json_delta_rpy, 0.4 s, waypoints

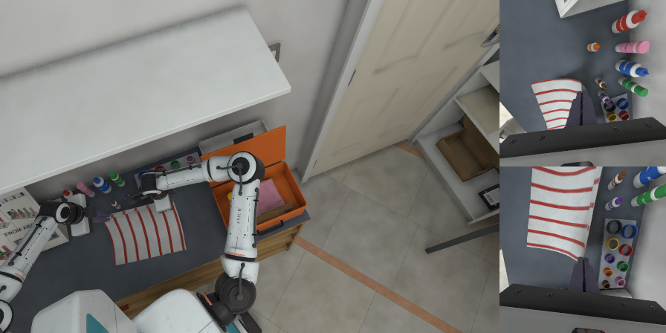R 475 -256 117, 13 -6 -99, 91 -39 14, 2. L 568 -38 117, 6 -22 -97, 89 -42 15, 2. Base. Camera -14 -242 1281, 31 -26 -91, -65 -76 -1

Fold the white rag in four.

{"right": {"position": {"x": 5.7, "y": -2.4, "z": -0.7}, "rotation": {"roll": -0.1, "pitch": -0.4, "yaw": -0.1}}, "left": {"position": {"x": 5.0, "y": -1.7, "z": -1.0}, "rotation": {"roll": -0.3, "pitch": -0.3, "yaw": -0.1}}}
